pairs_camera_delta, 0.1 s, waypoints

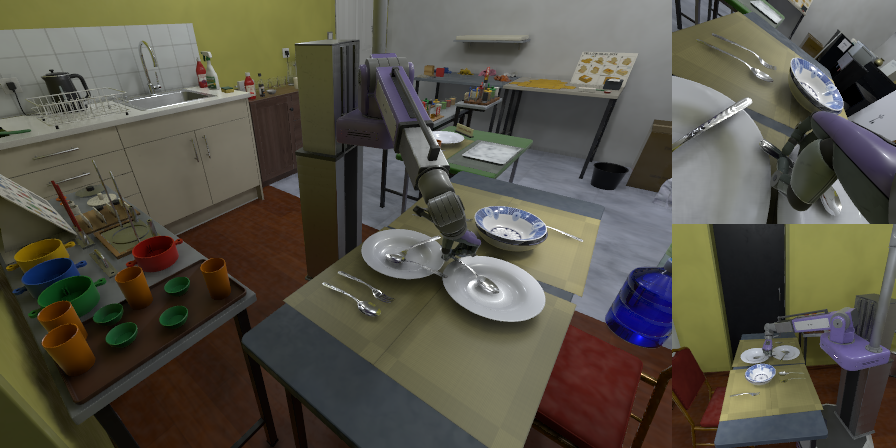R 326 97 928, -4 84 54, 82 -28 49, 0, tips 18 37 104, 20 57 103, 6 34 80, -9 30 73, -18 31 64. Base. Camera 609, -3 -85 -53

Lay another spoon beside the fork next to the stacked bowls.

position x=-1 y=-33 z=-21 thumb thumb_x=+0 thumb_y=+3 thumb_z=-2 index index_x=+1 index_y=-5 index_z=-2 middle middle_x=+0 middle_y=+0 middle_z=-2 ring ring_x=+0 ring_y=+0 ring_z=-1 little little_x=+1 little_y=+0 little_z=+0 | base forward=+0 left=+0 turn_left=+0.0
